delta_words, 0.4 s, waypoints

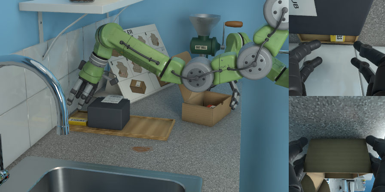R 288 499 1520, -33 83 -44, 83 3 -56, 104, tips 19 -60 147, 18 60 147, -18 63 146, -18 -62 146. L -216 445 1344, -43 90 9, -20 0 -98, 58, tips 18 37 146, 18 -37 146, -18 -37 147, -18 37 147. Base. Camera 532, 0 30 95, 100 -1 0

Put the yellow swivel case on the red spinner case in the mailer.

R right 0 open 1i500500500m500456499r500544499 L left 4 down 25 away 2 tipnear 1 tipright 11 open 1t500499500i500501500m500501500r500499500 B500500500
